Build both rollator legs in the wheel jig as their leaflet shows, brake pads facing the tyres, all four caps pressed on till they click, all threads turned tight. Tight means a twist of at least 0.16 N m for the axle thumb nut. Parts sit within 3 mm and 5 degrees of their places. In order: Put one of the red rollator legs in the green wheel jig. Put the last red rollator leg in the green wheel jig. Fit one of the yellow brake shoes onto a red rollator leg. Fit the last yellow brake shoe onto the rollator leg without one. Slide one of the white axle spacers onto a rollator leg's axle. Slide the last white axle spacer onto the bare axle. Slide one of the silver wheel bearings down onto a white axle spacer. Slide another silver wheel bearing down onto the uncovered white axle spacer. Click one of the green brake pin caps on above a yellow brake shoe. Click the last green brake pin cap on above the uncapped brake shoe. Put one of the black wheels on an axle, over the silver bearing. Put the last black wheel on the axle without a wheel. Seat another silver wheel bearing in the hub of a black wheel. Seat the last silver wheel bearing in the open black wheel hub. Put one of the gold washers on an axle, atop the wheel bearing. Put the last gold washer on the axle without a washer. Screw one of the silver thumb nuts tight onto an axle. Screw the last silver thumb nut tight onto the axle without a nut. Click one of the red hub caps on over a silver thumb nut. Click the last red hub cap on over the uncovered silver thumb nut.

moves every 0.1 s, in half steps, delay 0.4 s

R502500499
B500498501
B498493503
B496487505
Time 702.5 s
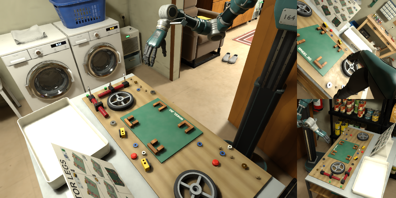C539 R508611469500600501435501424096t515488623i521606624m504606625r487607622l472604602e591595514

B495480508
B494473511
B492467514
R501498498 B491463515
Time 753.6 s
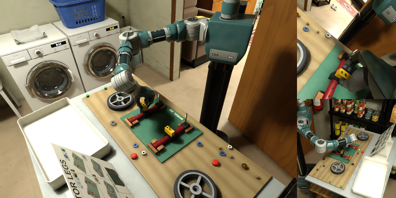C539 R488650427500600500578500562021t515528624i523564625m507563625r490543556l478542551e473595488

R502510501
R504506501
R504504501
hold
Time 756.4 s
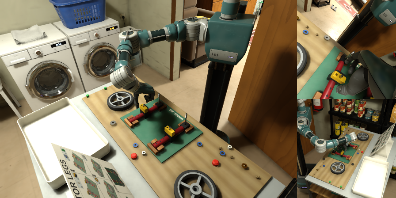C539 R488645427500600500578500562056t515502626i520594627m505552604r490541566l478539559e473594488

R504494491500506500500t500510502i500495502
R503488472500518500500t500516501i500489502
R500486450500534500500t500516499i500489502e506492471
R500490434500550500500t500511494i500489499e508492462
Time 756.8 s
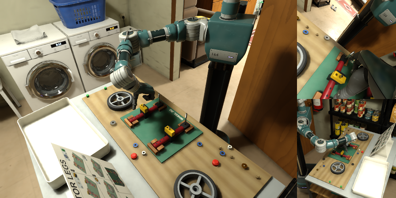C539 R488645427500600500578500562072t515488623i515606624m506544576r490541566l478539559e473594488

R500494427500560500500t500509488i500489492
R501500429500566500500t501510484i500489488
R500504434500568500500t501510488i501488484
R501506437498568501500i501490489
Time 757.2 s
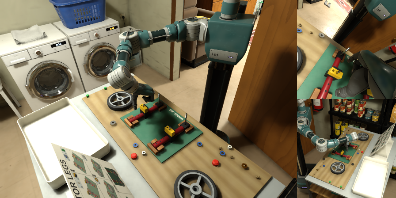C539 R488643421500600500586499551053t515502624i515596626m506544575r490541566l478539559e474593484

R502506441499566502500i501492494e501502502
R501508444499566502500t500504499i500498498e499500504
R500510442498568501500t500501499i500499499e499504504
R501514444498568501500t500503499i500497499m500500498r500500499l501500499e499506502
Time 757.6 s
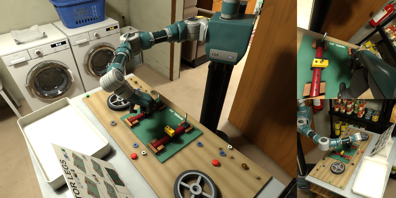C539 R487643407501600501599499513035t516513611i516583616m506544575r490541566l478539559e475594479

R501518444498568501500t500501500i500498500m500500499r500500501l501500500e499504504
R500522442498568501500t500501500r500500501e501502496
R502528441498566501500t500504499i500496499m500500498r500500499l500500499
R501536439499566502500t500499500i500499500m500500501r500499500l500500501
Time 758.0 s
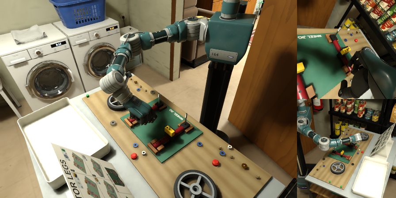C539 R487645393501600501591500459025t516519607i516574608m506544575r490541566l478539559e475594479

R502548448499562502500t501500500i500501500r500499500
R503556458498554501500r500500501l500500501
R503556474498538501500
R503546489499518502500
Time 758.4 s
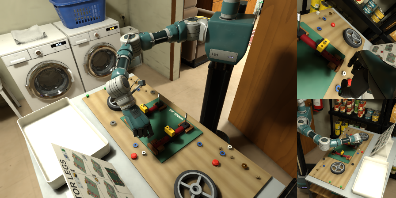C539 R487650380501600501561500421022t516521606i517572607m506544573r490540566l479539559e476594478

R503532497499506502500e504508493
R502516501
hold
hold
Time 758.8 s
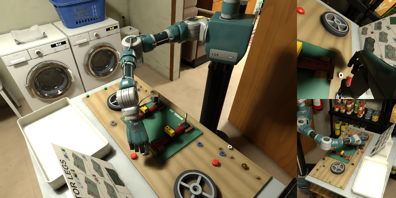C539 R487661371501600501527501404022t517521606i517572607m506544574r490540566l479539560e478596473

hold
hold
Rt500503500i500498500
R502500501t500501500i500499500
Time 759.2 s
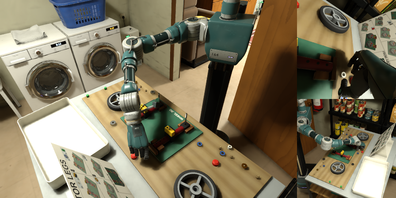C539 R486666370501600501524500403022t517521606i517573607m506544574r490540566l479539560e478597473

R501502502t500504499i501496499m500500498r500500498l500500498
R501504502t500501500i500499500m501500500r499500500l501500500
R502506501t499502500i500497500m500500499r500500499l500500499
R504508501t500500501i500499501m500500501r500500501l500500501
R504510501t500501500i500498500
R502510501t501504499i501496499m500500498r500500498l500500499
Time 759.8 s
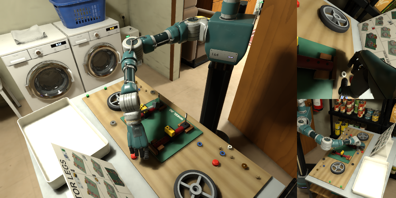C539 R486666370500600501524501403018t517524606i517570607m506544574r490540565l479539559e478597473

R502508501t500501500i500499500m500500501r500500501l501500500
R502508501i500501500m500500501r500500501
R502510501l500500501
R502510501t500499500
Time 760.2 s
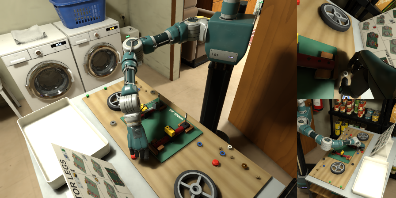C539 R486668370501600501524501403016t517525606i517568607m506544574r490540566l478539560e478599473

R504508499
R504508499
R502508501i500500501
R502498501
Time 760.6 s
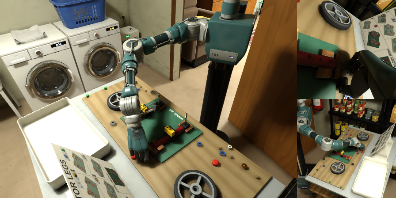C539 R486670371501600501524501403015t517526606i517568607m506544575r490540566l479539559e478600472

hold
hold
Ri499501501
hold
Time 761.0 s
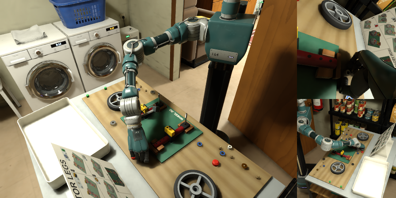C539 R486672370501600500524500403015t517526606i517568607m506544575r490540566l478539560e479601472

hold
Rt500504500i500497500
Rt501505500i501495500
R503500503
R503500503i500495500
Ri500496500
Rt499501500i500496500
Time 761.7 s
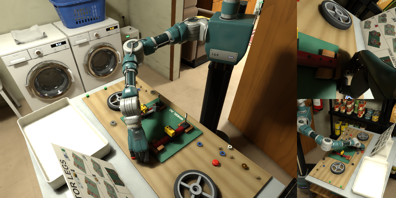C539 R486671370501600500524500403015t517526606i517568608m506544575r490540566l478539560e479601472

Rt500502500i501496500
Rt500503500i501496500
Rt500504500i500496500
Rt500502499i500498499m500500499r500500499
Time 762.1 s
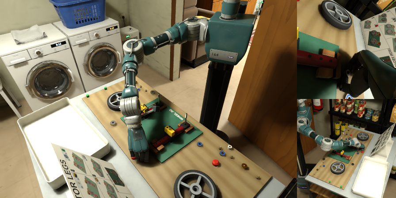C539 R486671370501600501524500403007t518531606i518562607m506544575r490540566l478539560e479601472

Rt501506497i501495497m500500497r500500497l501500498
Rt501510495i502491495
Rm500500497r500500497l501501497
Rt501511495i502490495m500500497r500500497
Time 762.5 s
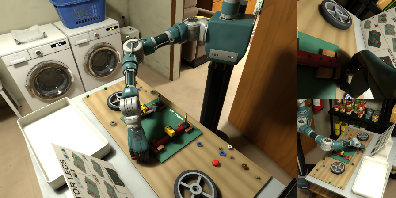C539 R486671370501600501524500403004t518532607i519559608m506544575r490540566l478539560e479601472

Rm500500497r500500497l501500497
Ri501489495m500500497r500500497l500500498
Rm500500497r500500497l500500498
R502494501m500500497l500500498
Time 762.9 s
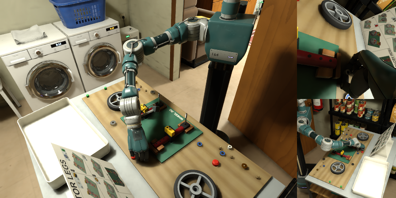C539 R486671370501600501524500403003t518533606i519559607m506544572r490540564l479539558e479601472

R502482501m500500497r500501497l500501498
R504464501
R509444504m500500497l500501498
R517432510
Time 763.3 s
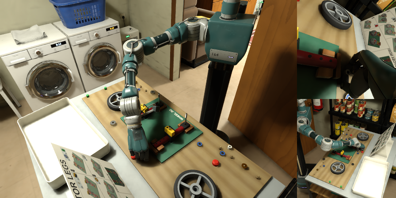C539 R486671370501600501524500403003t518533606i519559608m506544568r490540560l479540555e479601472

R531424520m500501498r499501499l500501498
R548424530e487454529
R563430538
R573440546r500502499
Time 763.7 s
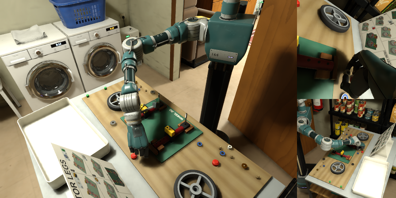C539 R487665371500600501524500403003t518533606i518559608m506544565r490541557l479541553e478598474

R579454550
R581464552
R584474553
R586480555e497482519
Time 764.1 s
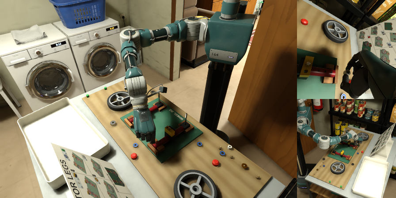C539 R495649376500600500524500403003t518533606i518559608m506545563r490542556l478542551e475588480

R586486555
R584494553
R576500547
R560508537
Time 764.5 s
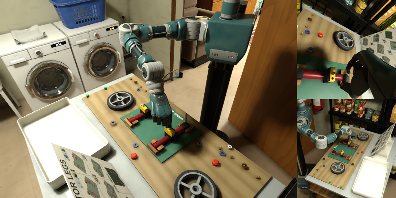C539 R512641387500600500524500403003t518533606i518559608m506545563r490543556l478542551e473584486

R540516524
R523520514
R512514507
hold
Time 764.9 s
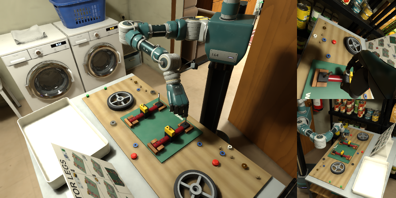C539 R529639399500600500524500403003t518533606i518559608m506545563r490543556l478542551e473582488

hold
R502498499
R502500499
R502502499
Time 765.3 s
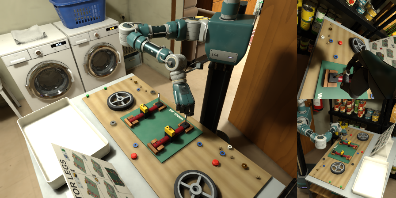C539 R534643402500600500524500403003t518533606i518559608m506545563r490543556l478542551e473584487

R502506499
R502508499
R504510501
R504510501
R502510501
